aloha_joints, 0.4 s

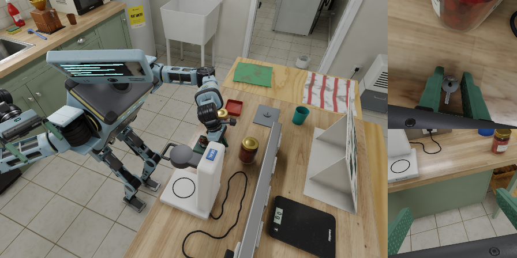R joints 135 121 -13 137 127 -99 -153, 182 -412 280, 84 -9 -54, -2 -99 13, 110. L joints 128 18 -85 85 -110 89 72, 636 64 33, 44 4 -90, 10 -99 0, 24. Torso joints 322. Base. Camera 829 -572 847, -33 60 -73, 87 49 0
[2.241, 0.312, -1.486, 1.484, -1.920, 1.553, 1.259, 0.22, 2.355, 2.115, -0.225, 2.385, 2.214, -1.728, -2.676, 1.00, 0.322, 0.000, 0.000, 0.000]

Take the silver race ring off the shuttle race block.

[2.333, 0.304, -1.416, 1.503, -1.837, 1.647, 1.233, 0.58, 2.355, 2.116, -0.225, 2.385, 2.214, -1.728, -2.676, 1.00, 0.323, 0.000, 0.000, 0.000]
